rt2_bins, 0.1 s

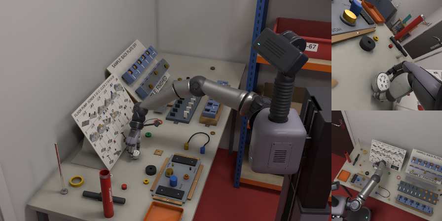R 592 -236 25, 0 0 -100, 36 93 0, 30, tips 13 9 105, 13 67 106, 5 37 62, -8 34 55. Base. Camera 400 1149 1126, 3 -85 -53, -100 -4 0

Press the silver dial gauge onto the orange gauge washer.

0 128 128 128 128 128 128 207 128 132 127 128 125 128 128 128 126 128 128 127 128 128 128
